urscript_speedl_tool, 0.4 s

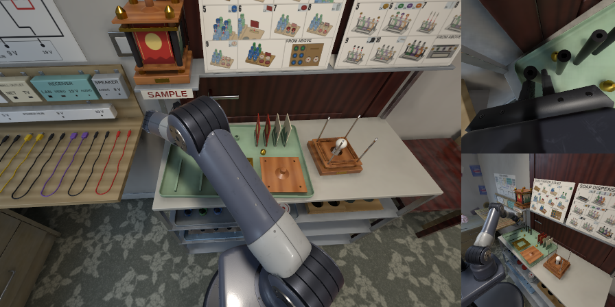R -215 626 631, 16 77 62, 97 0 -26, 16. Base. Camera 691, 0 78 62, 100 0 0

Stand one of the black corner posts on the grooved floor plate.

speedl(in_tool([0.024, 0.025, -0.088, 0.00, 0.00, 0.00]), a=5)
rq_move(255)
set_base([0.000, 0.000, 0.000])
